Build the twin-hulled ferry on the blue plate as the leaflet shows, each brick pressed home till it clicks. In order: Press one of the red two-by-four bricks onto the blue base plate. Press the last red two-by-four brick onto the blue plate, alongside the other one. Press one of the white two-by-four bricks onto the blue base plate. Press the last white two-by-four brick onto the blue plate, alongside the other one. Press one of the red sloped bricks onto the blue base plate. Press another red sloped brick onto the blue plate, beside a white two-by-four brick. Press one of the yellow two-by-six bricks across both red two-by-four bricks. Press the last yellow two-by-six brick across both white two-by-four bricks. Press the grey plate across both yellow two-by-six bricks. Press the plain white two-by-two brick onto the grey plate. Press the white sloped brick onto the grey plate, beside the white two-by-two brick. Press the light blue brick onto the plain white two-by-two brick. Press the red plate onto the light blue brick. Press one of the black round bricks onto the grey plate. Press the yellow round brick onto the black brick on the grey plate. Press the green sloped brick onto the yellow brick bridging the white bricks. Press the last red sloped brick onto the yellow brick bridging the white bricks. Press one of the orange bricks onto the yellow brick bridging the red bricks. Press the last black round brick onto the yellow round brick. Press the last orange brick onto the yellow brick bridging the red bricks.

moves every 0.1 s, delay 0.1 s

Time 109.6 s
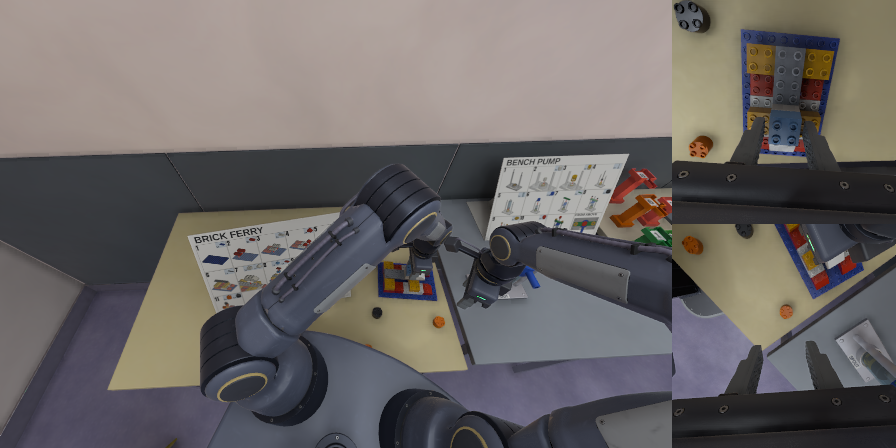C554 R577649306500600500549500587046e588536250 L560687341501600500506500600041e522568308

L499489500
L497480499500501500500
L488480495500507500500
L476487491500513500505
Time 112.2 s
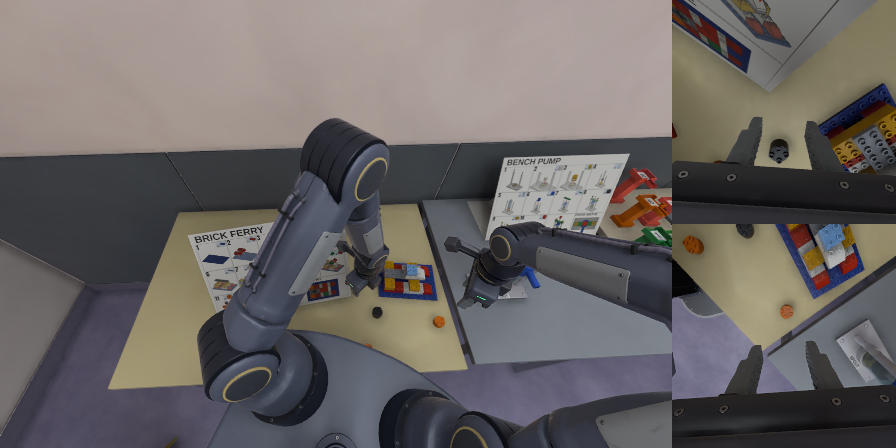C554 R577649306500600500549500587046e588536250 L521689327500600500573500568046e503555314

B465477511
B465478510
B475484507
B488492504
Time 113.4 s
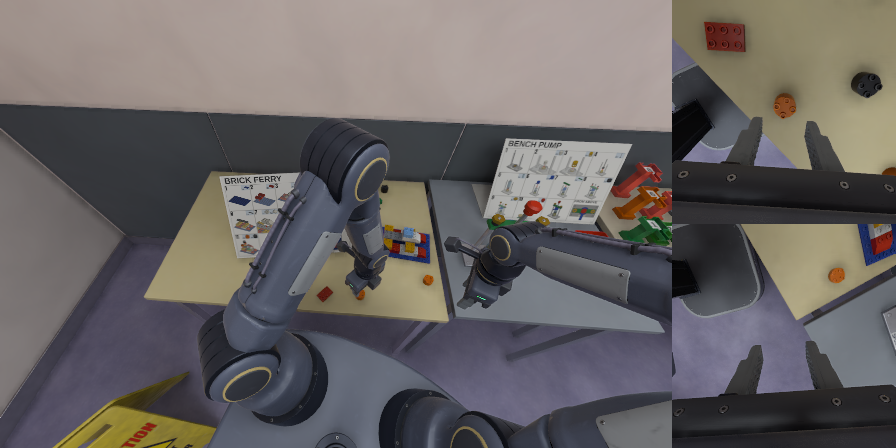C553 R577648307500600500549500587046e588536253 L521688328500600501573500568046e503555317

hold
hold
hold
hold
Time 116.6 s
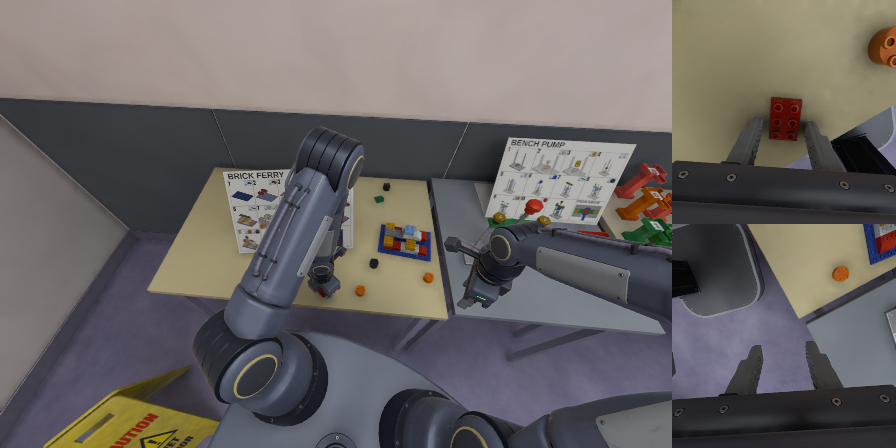C554 R577649306500600500549500587046e588536250 L490705331500600500569500428046e498568331

Le504503499
L500500500
hold
hold
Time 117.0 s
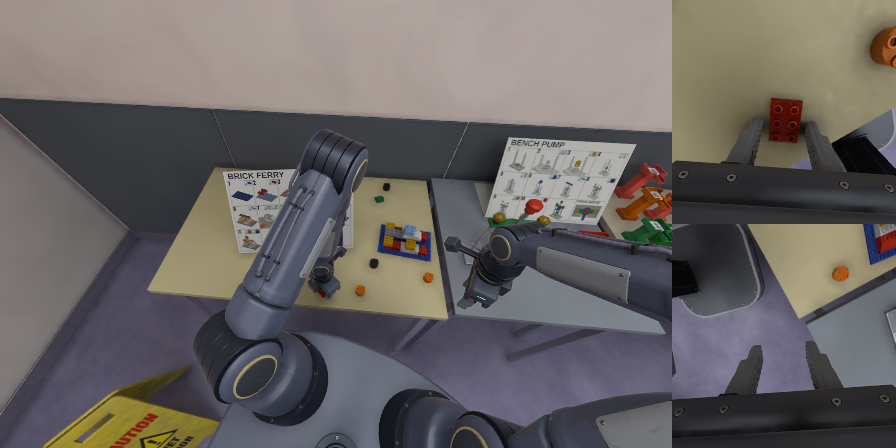C554 R577648306500600500549500587046e588536250 L490706331500600500569500428046e499569331

L499500499500500499475
hold
hold
L500499499
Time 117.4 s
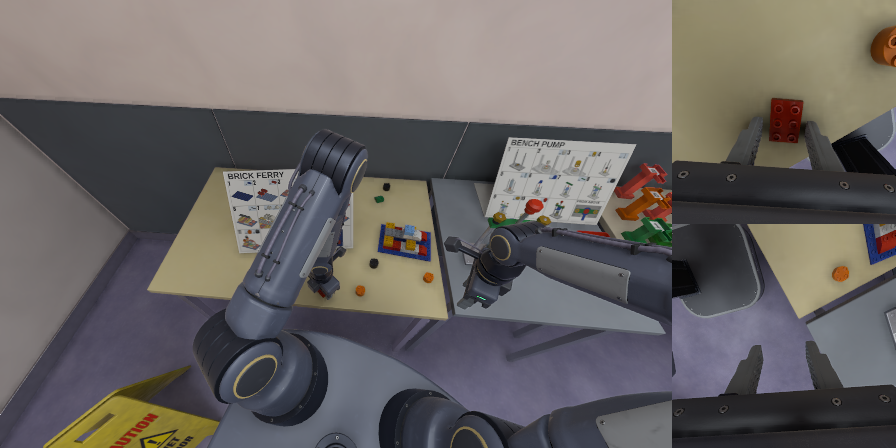C554 R577648306500600500549500587046e588536250 L490706331501600500569500428045e499570331

hold
hold
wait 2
L503490501500501500500
L508480504500504500500
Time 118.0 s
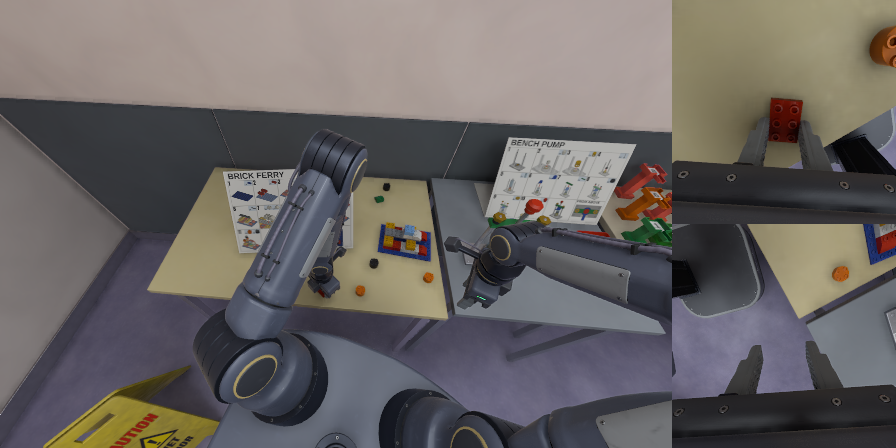C554 R577648306500600500549500587046e588536250 L490706331500600500569500428031e499569331

L520477512500509500500
L532477521500512500500
L538479527500513500500
L542481527500514500500
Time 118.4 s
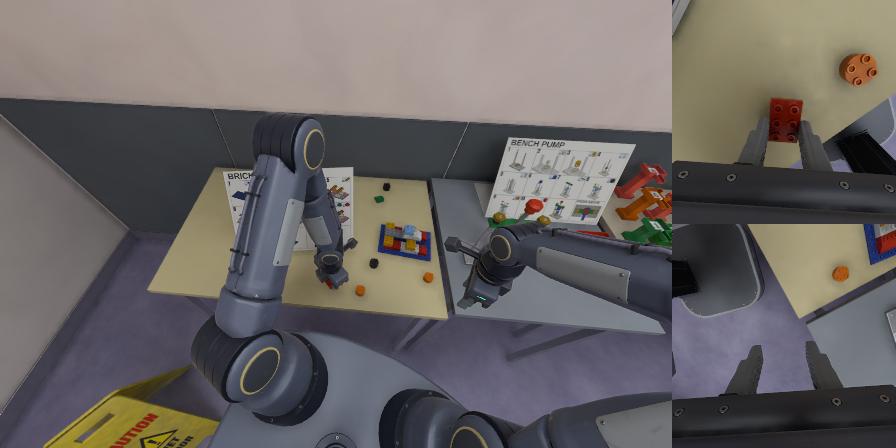C554 R577648306500600500549500587046e589536250 L499697337500600500560500420031e479562334

L543484526500515500500
L543485526500515500500
L542485526500514499500
L543484526500514499500
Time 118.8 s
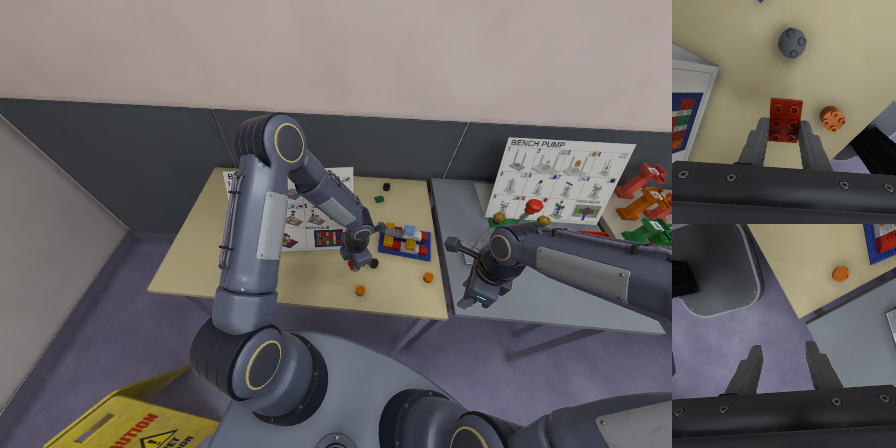C554 R577648306500600500549500587046e588536250 L517689349500600500542500409031e473566338

L543484527501514500500
L543485527501514500500
L542485526500514499500
L542485526500514499500
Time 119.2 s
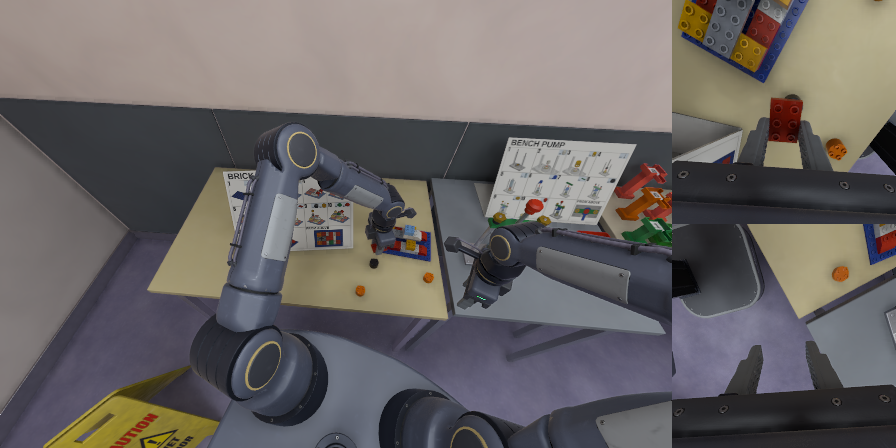C554 R577648306500600500549500587046e588536250 L536682361500600500521500402031e480573341

L542485527501514500500
L541487527501514500500
L539493525501514499500
L533501522501514499500
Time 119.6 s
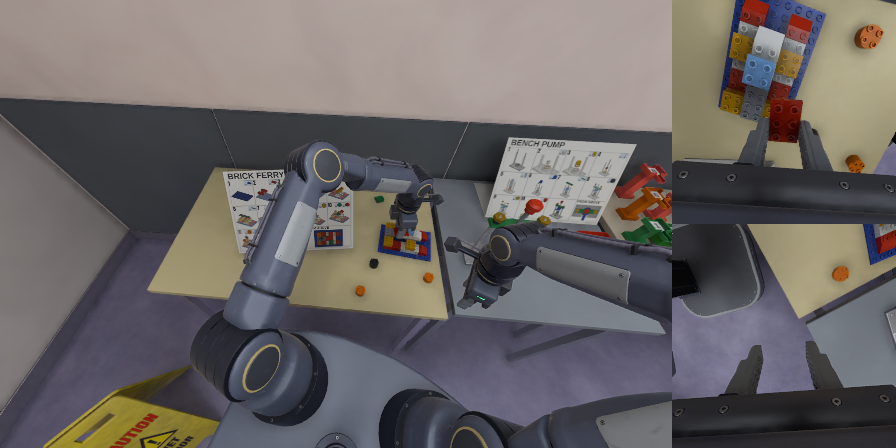C554 R577648306500600500549500587046e588536250 L555676374500600499499499400031e491584342

L520508514501511499500
L509511506501509500500
L503507502
hold
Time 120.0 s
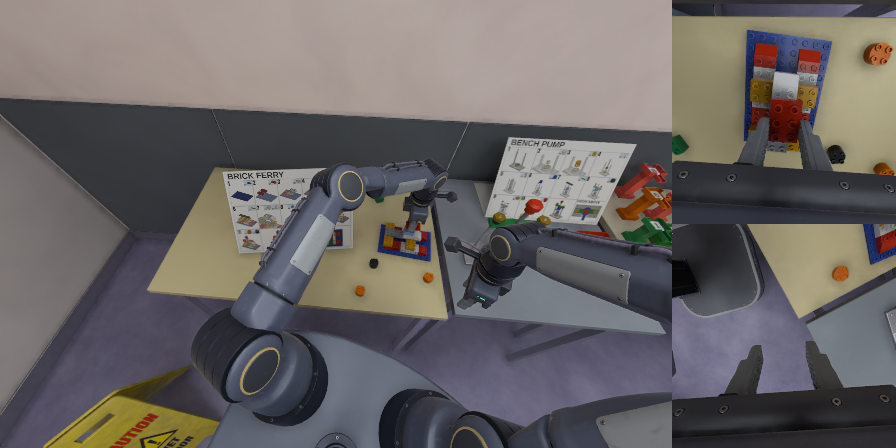C554 R577649306500600500549500587046e588536250 L564679380500600499481499402031e501595341

L499499500500500499500
hold
hold
L499503499
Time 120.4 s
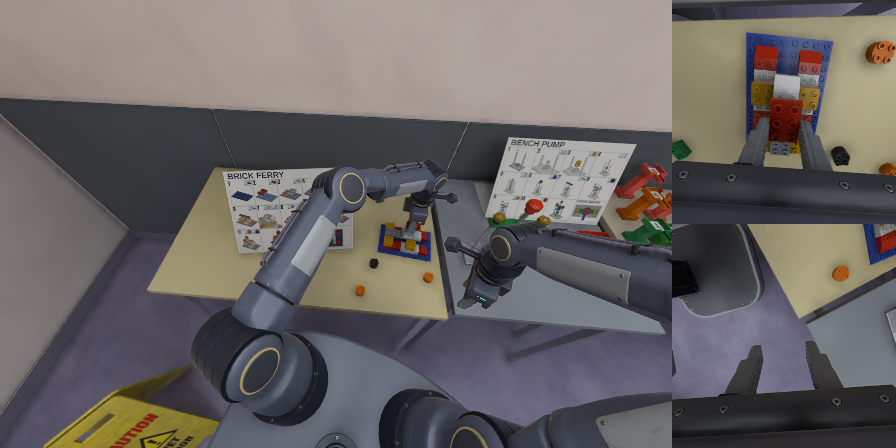C554 R577648306500600500549500587046e588536250 L565680380501600500480500402031e501596341

L499507499
L499506499500500501500
L499502500
L499502499
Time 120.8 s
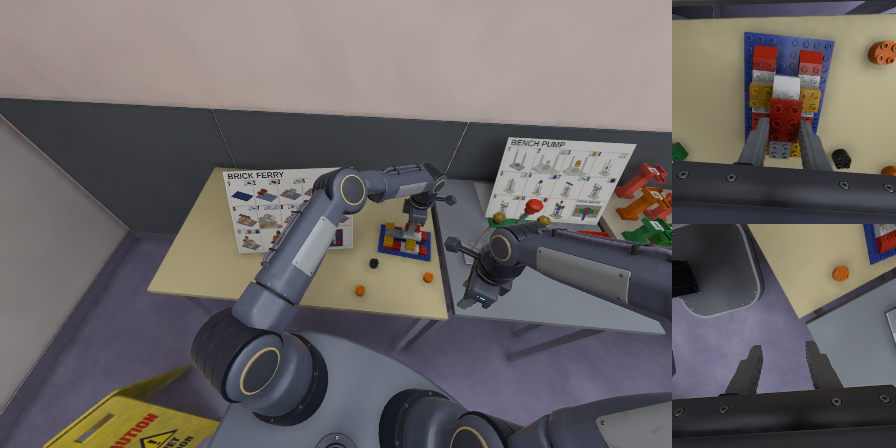C554 R577649306500600500549500587046e588536250 L565682380500600500480500402031e502597341

L499503499
L499505499
L499508499
L499510499
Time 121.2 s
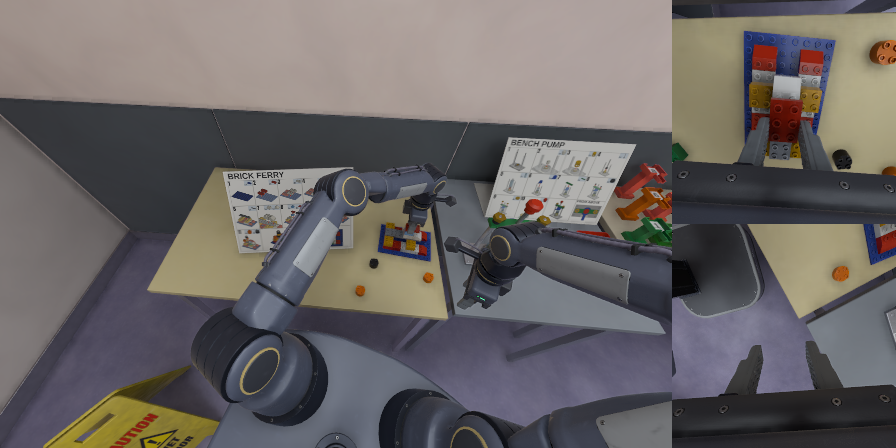C554 R577648306500600500549500587046e588536250 L565683381500600500480500402031e502598341

L499510499
hold
hold
L499505499
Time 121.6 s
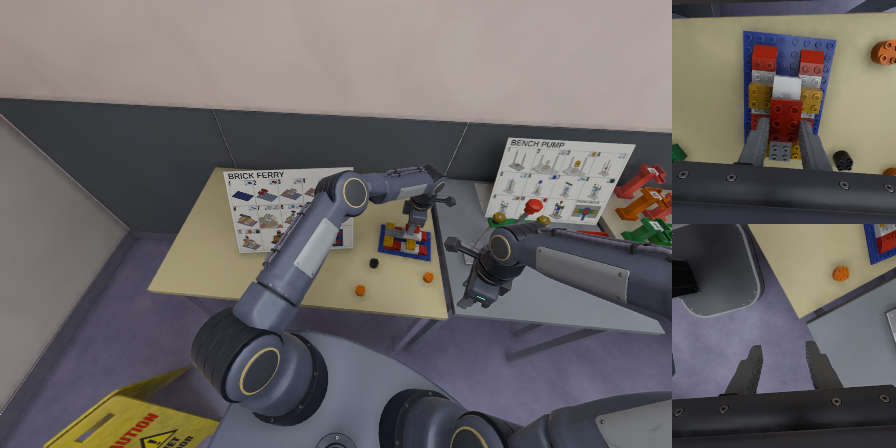C554 R577649307500600500549500587046e589536251 L565684381500600500480500402031e503599341

L499501499500500500510
L498500499
hold
L499499499
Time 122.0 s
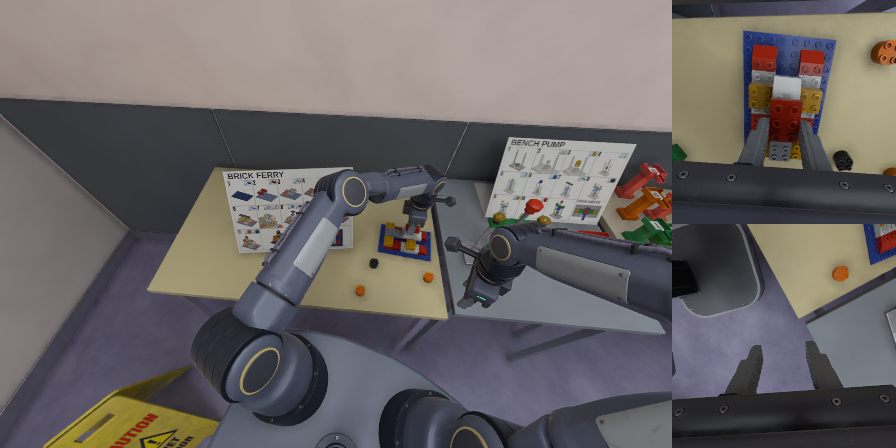C554 R577649306500600500549500587046e588536250 L565683380500600500480500402031e502598341

hold
L499499499
R498500500 L498498499
R494505505500498500500 L495489498500494500500
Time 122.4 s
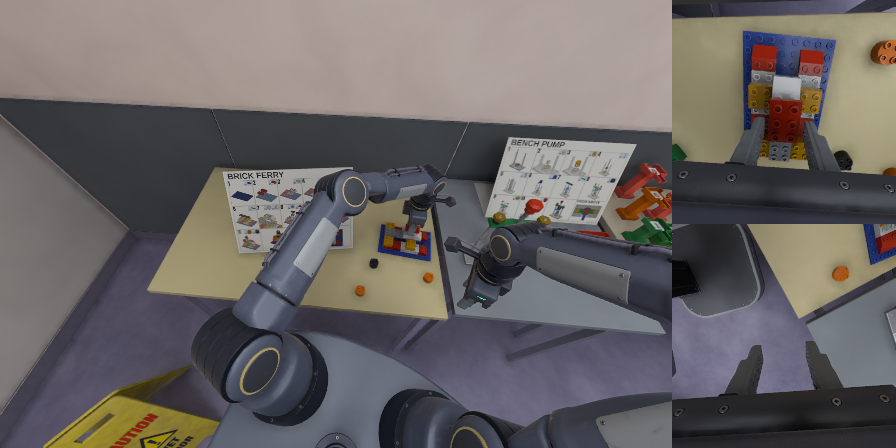C554 R577648306500600500549500587046e588536250 L565683380500600500480500402041e502598341

R488511512500496500500 L489480497500488500500e486483503
R481519521500494500500 L475480494500484500500
R475524528500493500500 L460487489500481500505
R472527530500493500500 L451496486500480499500
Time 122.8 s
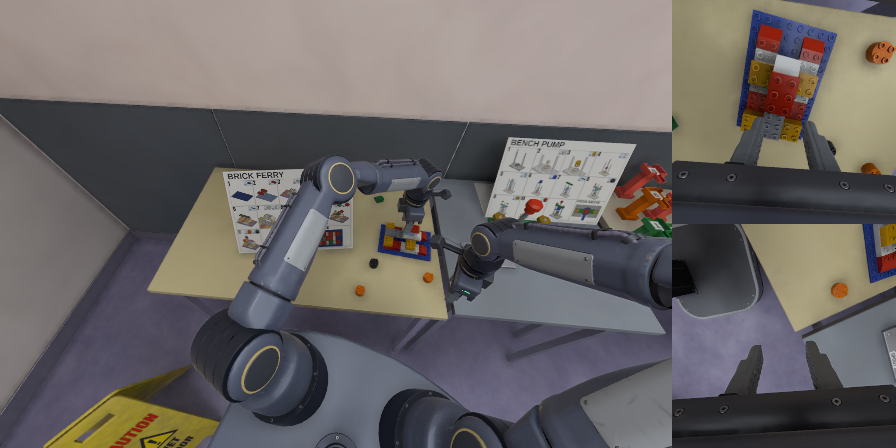C554 R571655313500600499543501590046e588538259 L557677378500600500499500400041e496590342

R472526530501493500500 L448503485500480500500
R473527530501492500500 L447506485500480500500
R473527530501493500500 L448507485500480500500
R473527530501493500500 L448508485499480500500
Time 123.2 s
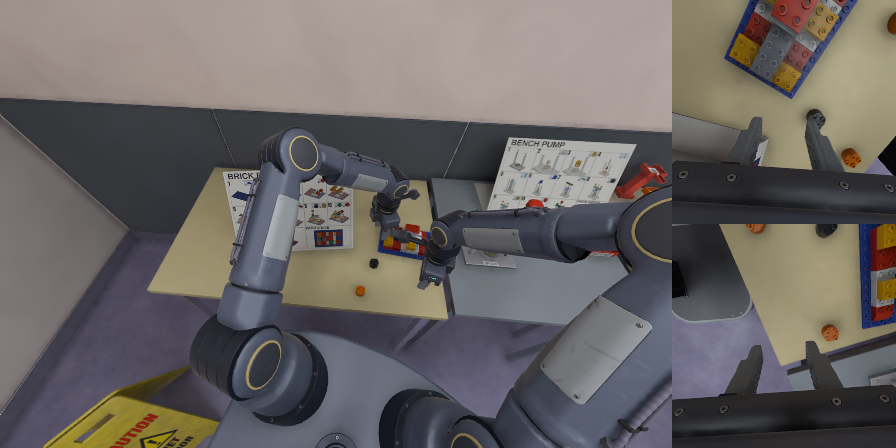C554 R559667327500600499533501595046e584547280 L535678372501600501530501405046e479576342

R473528530501493500500 L447508485499480501500
R473528531500493500500 L447508485499480501500e471485494
R474527531500493500500 L448508485500480500500e472487494
R474527530501493500500 L449508485500481500500
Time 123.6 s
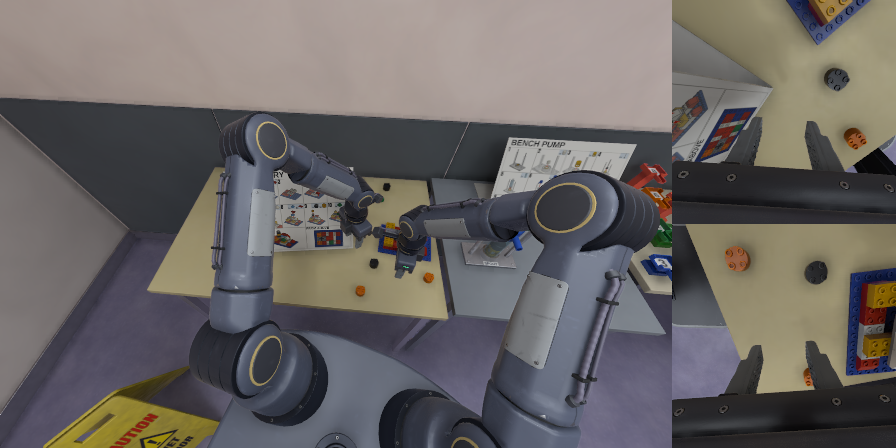C554 R547680340500600499522501597046e576559297 L512682365500600500558500418046e466567339

R474527529501493500500 L449507484500480500500
R477526525501493500500 L449507485500480501500
R481524521501493500500 L448508485500480501500
R488519514501494500500 L449508485500480500500
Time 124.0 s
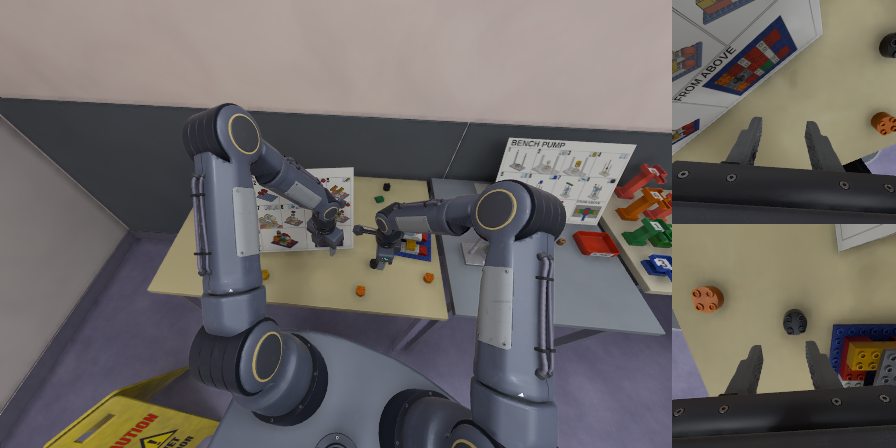C554 R536692353500600499512500599046e568574308 L489686359500600500580500440046e456561335

R494513508501495501500 L448508485500480500500
R498505502 L449507485499481500500
R500501500 L449507485499481501500
R500499499500500500500 L448508484500480501500
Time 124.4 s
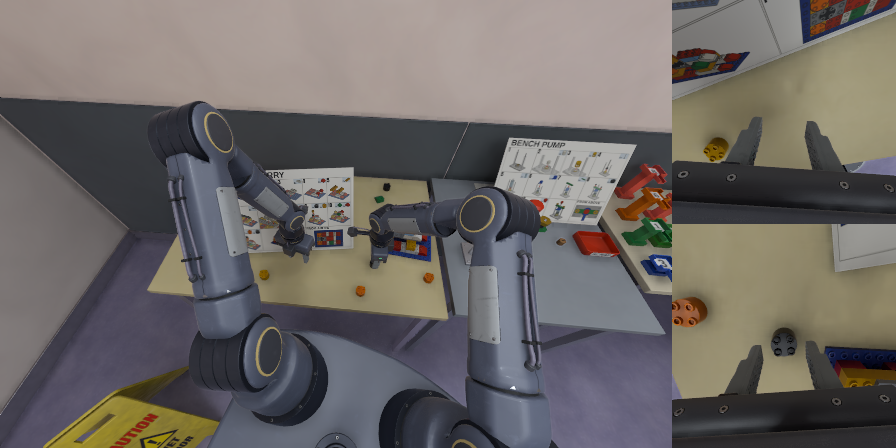C554 R534697356500600500506500600046e565581312 L466690352500600500594499466046e447558331

L449508485500480500500
L452509486500479500500
L458510488500480501500
L472510491500484501500
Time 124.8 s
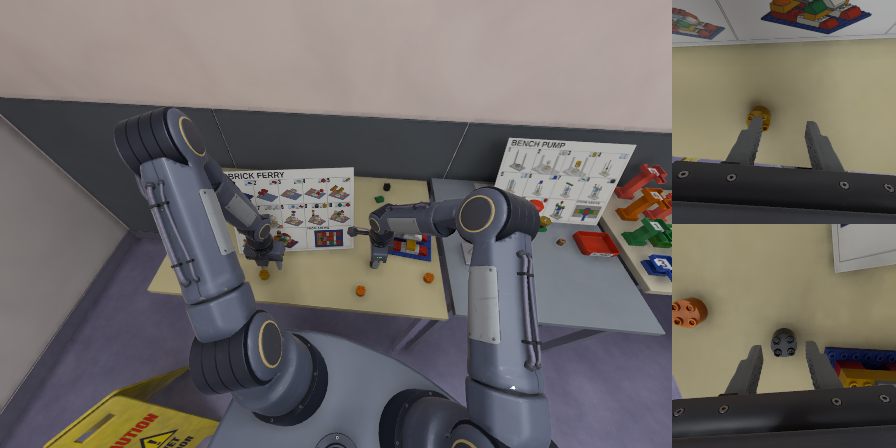C554 R534697356500600500506500600046e565581312 L445694346500600500600500497046e436559328

L484509494500488500500
L494505497500494500500
hold
hold
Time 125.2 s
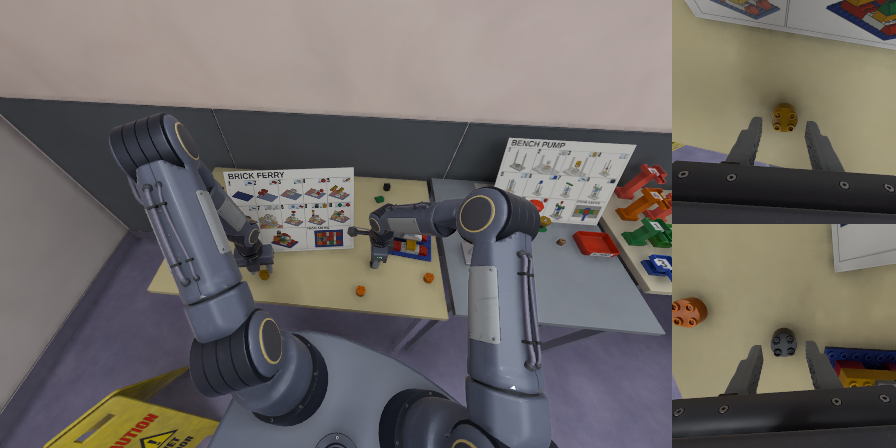C554 R534697356500600500506500600046e565581312 L438697344500600499599500512046e432562329

hold
L500499499
hold
R502500499
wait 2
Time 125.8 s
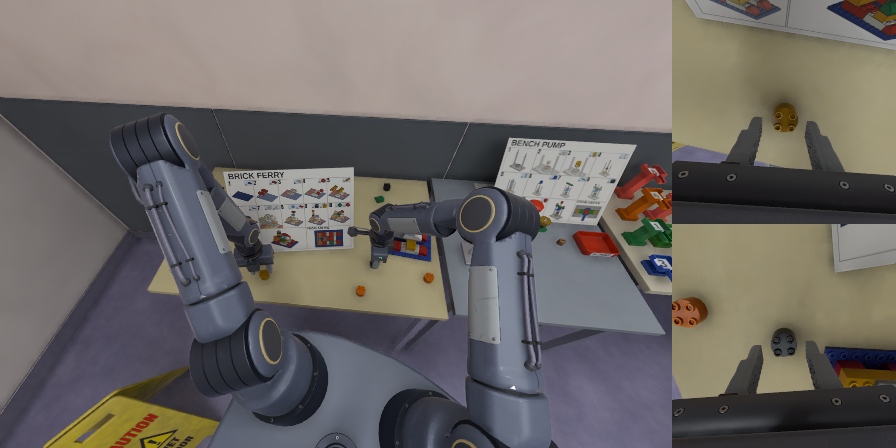C554 R534697356500600500506500600046e565581312 L438697344500600499599500512046e432562329

hold
R500507498
R500514498
R500515499
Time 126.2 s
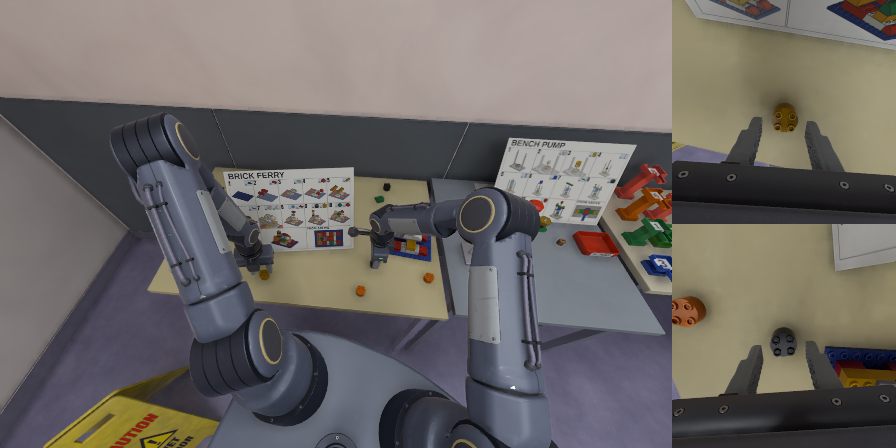C554 R534699356500600500506500600046e565582312 L438697344500600499599500512046e432562329

R501512500501500500475
R501508499
hold
hold
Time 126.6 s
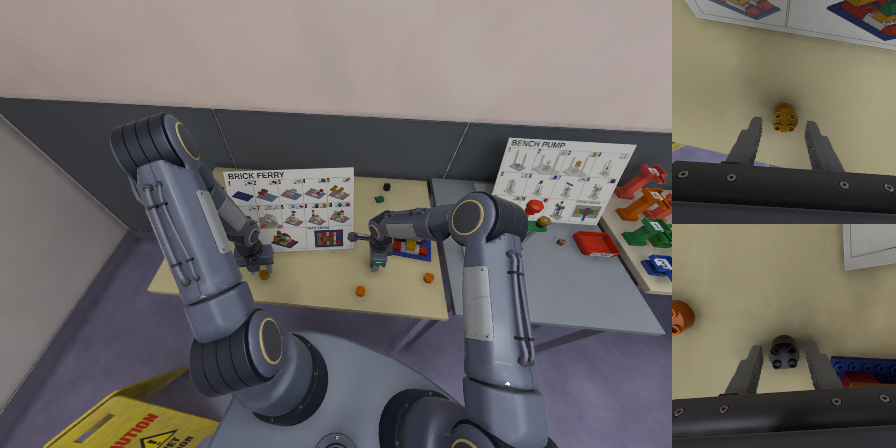C554 R534704356500600500506500600046e564586314 L438697344500600499599500512046e432562329

hold
hold
hold
hold
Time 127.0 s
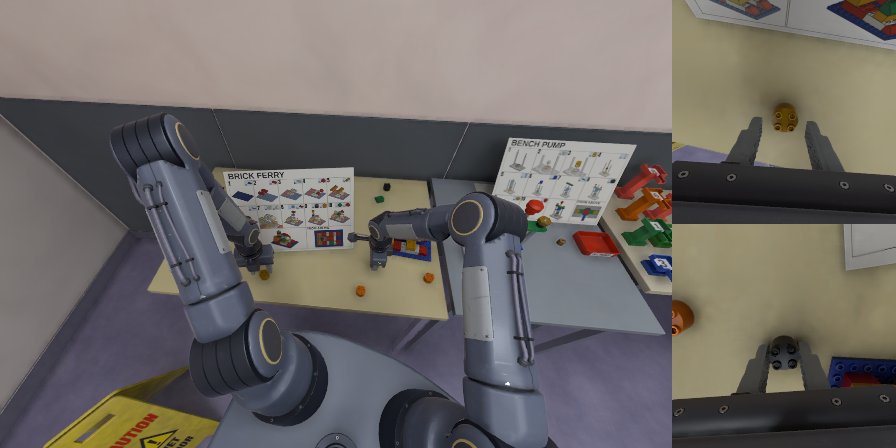C554 R534704356500600500506500600031e564586314 L438697344500600499599500512046e432562329

hold
R501488500500501500500
R503475502
R509464511500503500500
R517462521500504500500
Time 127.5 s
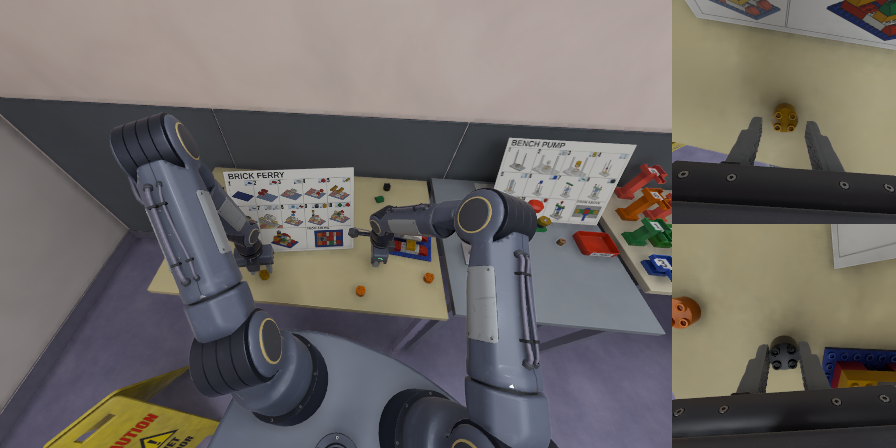C554 R535697357500600500507500600031e565583312 L438697344500600499599500512046e432562329

R525470531500505500500
R531482538500505500500
R531492540500505500500
R527498535500505500500
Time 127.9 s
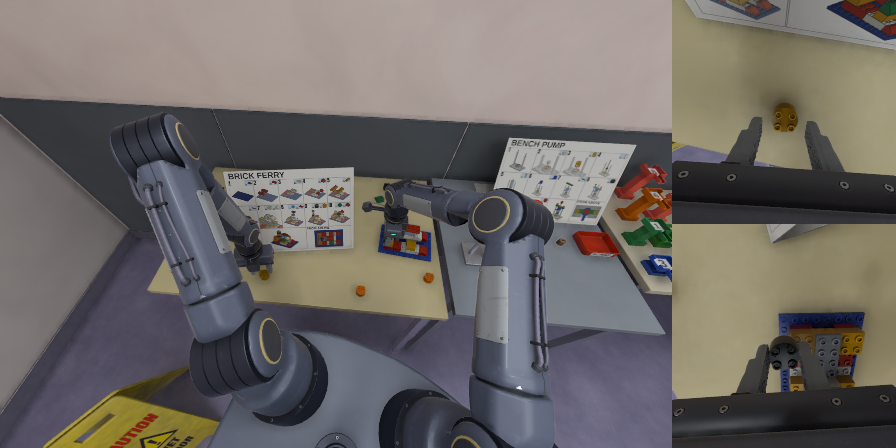C554 R546686372500600500515500599031e571582311 L438697344500600499599500512046e432562329

R521503526501504500500
R512506514501503500500
R506503506
hold
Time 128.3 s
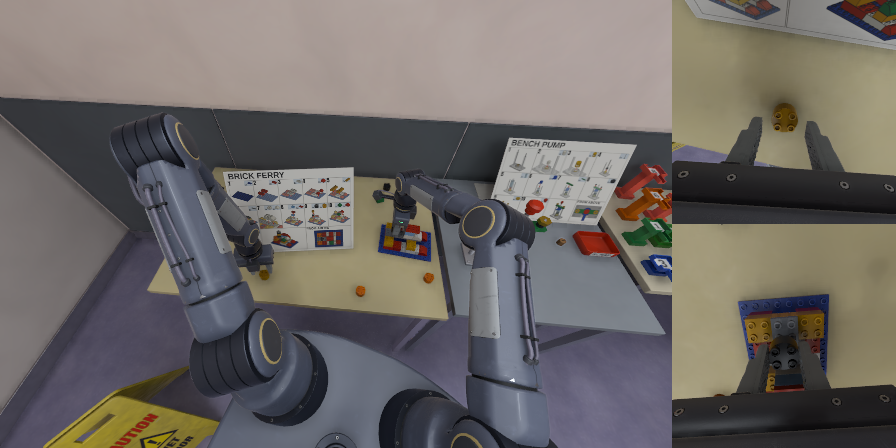C554 R554688382500600500520500598031e571592314 L438697344500600499599500512046e432562329

hold
hold
R500504499 L501507499501499500500
R500508498 L501514499
R500507498 L501515499
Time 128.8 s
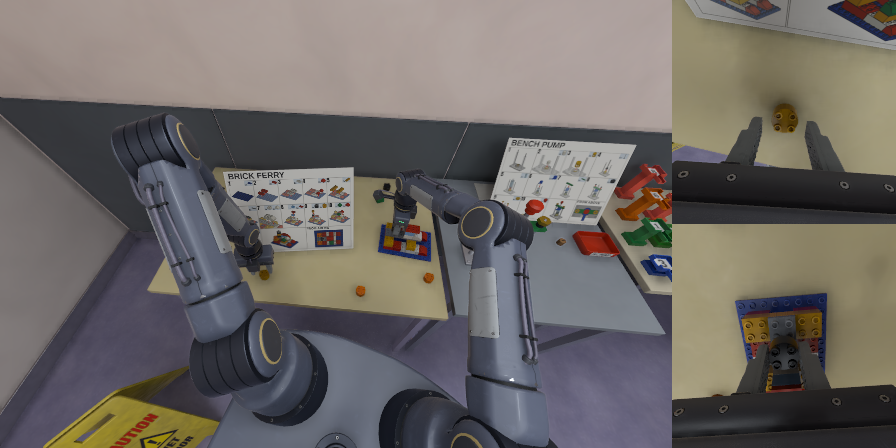C554 R554689383500600500520500598031e571593315 L438699344500600500599500512046e433563330

R500503499 L500512499500500500475
R500502499 L500507499
R500502499 L500502499
R501505498
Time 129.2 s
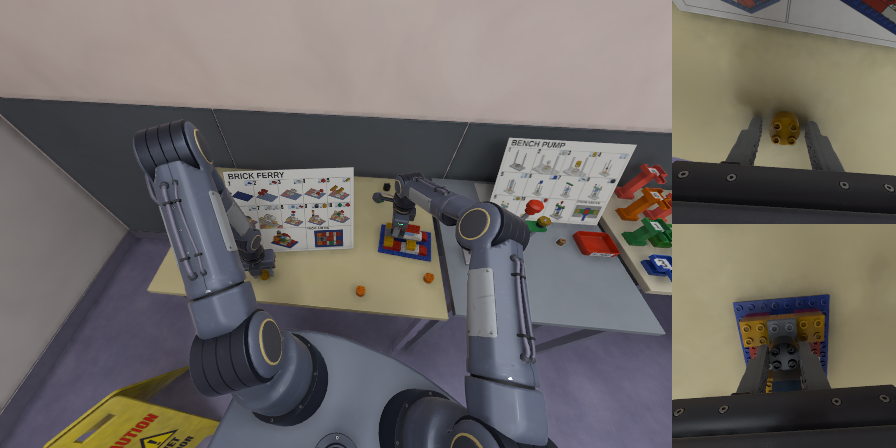C554 R554691382500600500520500598031e571595315 L438704344500600500599500512046e434568334

R501508498
R501510498
R500509498
R500510498
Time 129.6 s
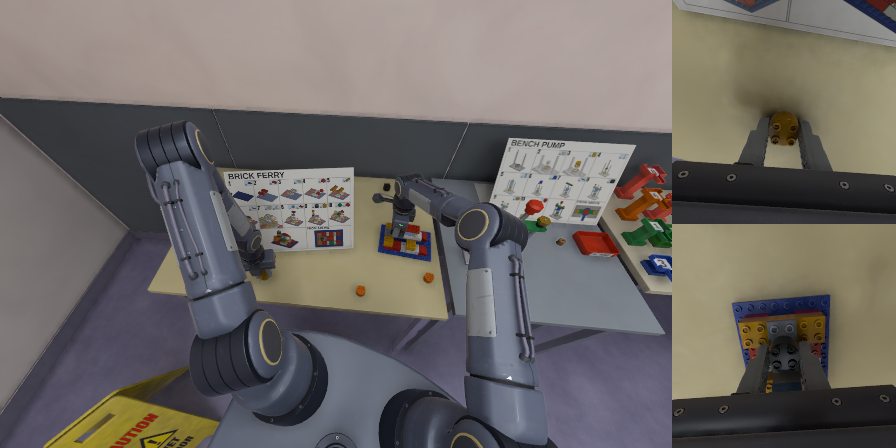C554 R554692383500600501520499598031e571596316 L438704345500600500599500513030e434568335

hold
hold
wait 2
L502499500
hold
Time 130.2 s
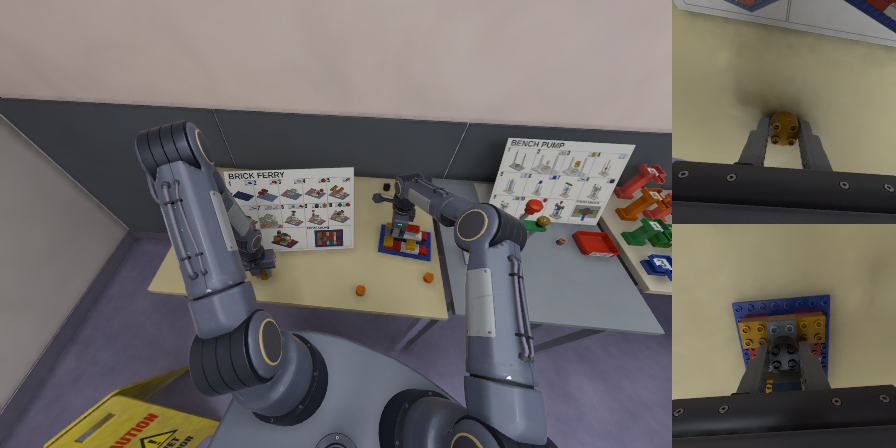C554 R554692383500600501520500598031e571596316 L439704345500600500599500513030e434568335

hold
hold
R501505498
R500501498500500500511
R500500498
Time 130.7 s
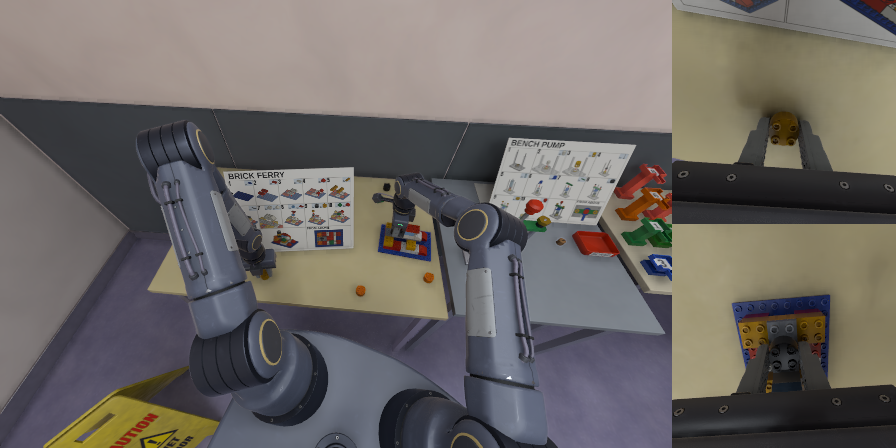C554 R554692383500600500520500598031e571596316 L439704345500600500599500513030e435568335

R500499498
hold
R501496499 L501498498
R501489499500501500500 L504490500500498500500
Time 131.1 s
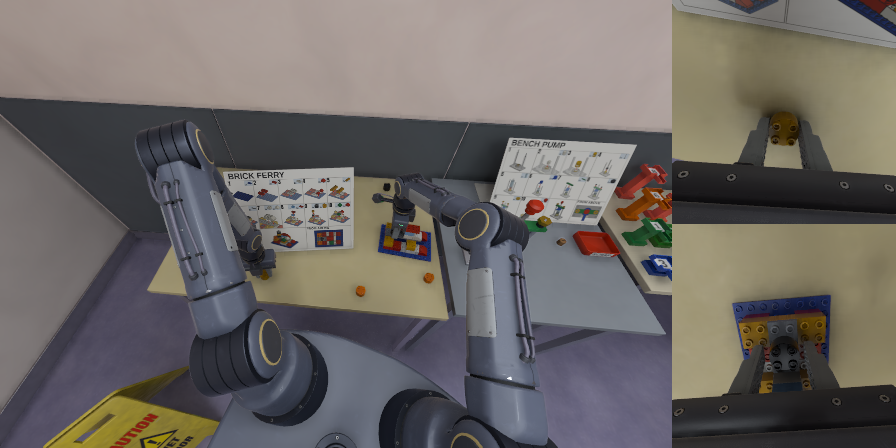C554 R554692382500600500520500598042e571595315 L439704344500600500599500513030e435568334

R501478498500502500500 L511481502500495500500
R503466492500503500500 L526479507501491501500
R506458485500504500505 L541482511500488501500e531487500
R512463474500504500500 L549486514500486500500e533492503
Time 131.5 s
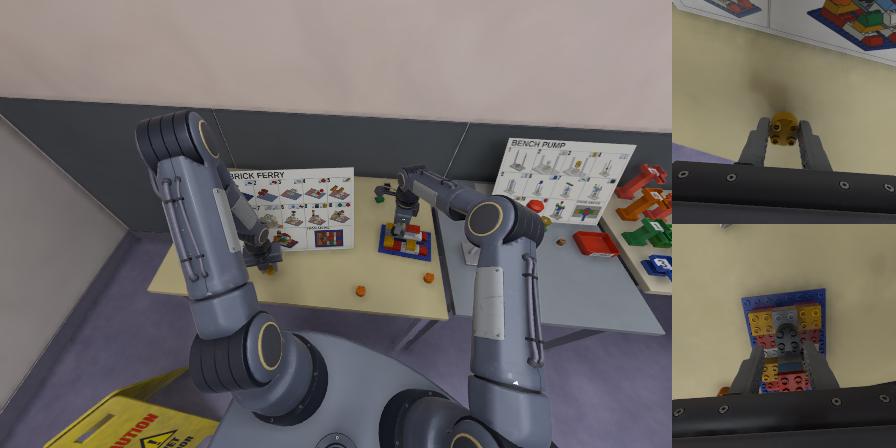C554 R555680381500600500524500597042e572588313 L447697347499600500597500523030e439562332

R516473463500504500500 L551489516500485499500
R520486455500504500500 L552491516500485500500
R521495453499503500500 L552492515500485500500
R522499452499503500500 L553492515501485500500
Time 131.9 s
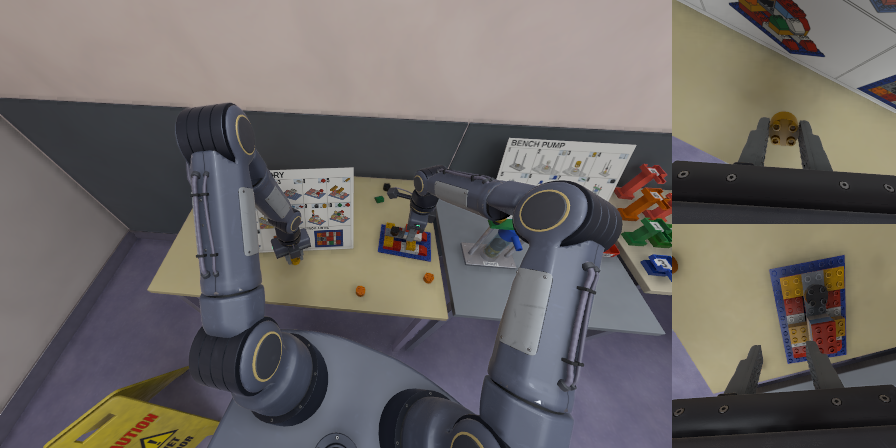C554 R562671364500600501530499596047e580570303 L469693354499600500590501544030e455559334

R521501453500504500500 L551492515501486500500
R519501456500504500500 L551492516500485499500
R516500462499504500500 L550492516500485499500
R511500472499503500500 L551492516500486500500
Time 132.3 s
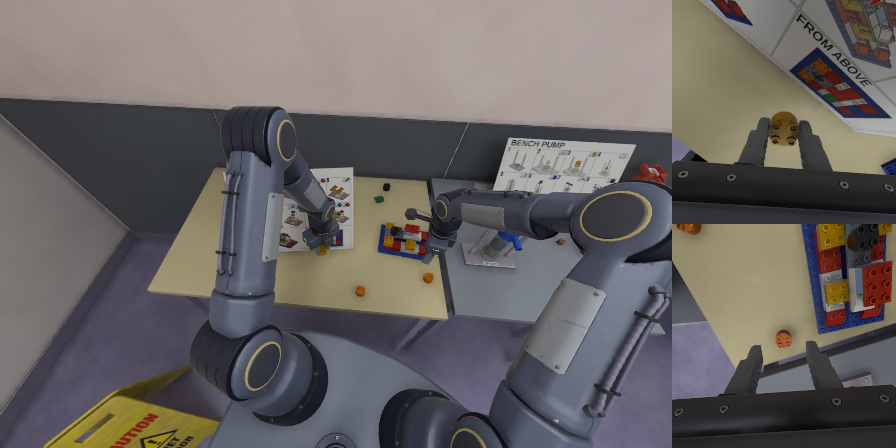C554 R570671345500600501535499594047e587559292 L491689362500600500577500563030e471560334

R508500481500502500500 L552492516501486500500
R504500491500501500500 L551492515501485500500
R501499497 L551492516500485499500
L551492516500485499500e528516499
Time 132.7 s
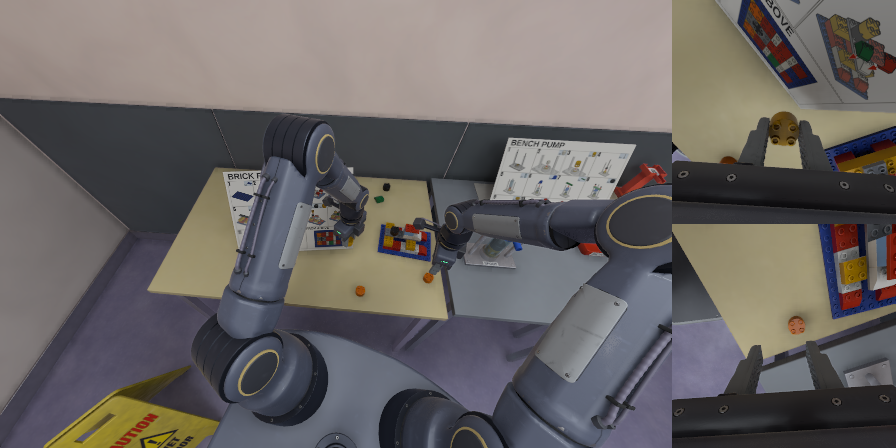C554 R573671339500600501538499593047e589556287 L514686369499600500561500579030e486563332

L551492516501485500500e528518498
L552492516501485500500e530521497
L549492515500486499500
L547494515500485499500
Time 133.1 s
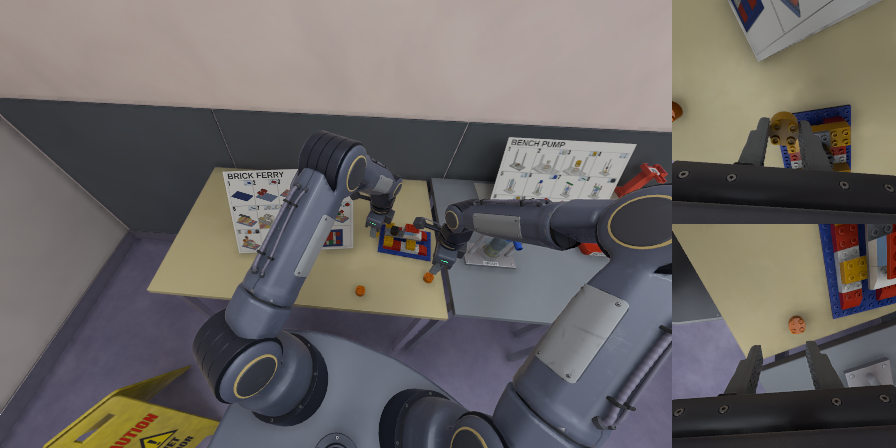C554 R573671339500600500538500593047e589555287 L536682377499600500542500591030e499570331

L542497513501485500500
L529501509501488500500
L518504505501491499500
L506503503
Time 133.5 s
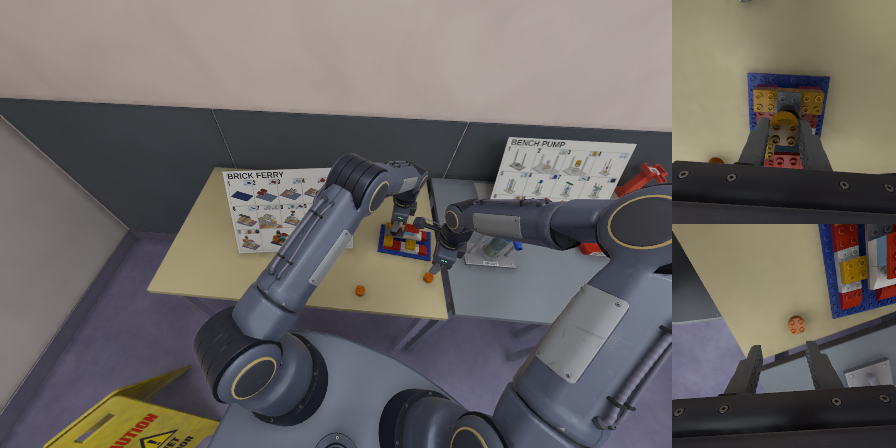C554 R573671339500600500537500593047e589555286 L552682382499600500523500597030e509581330

L502501501500499500500
hold
hold
L498499499
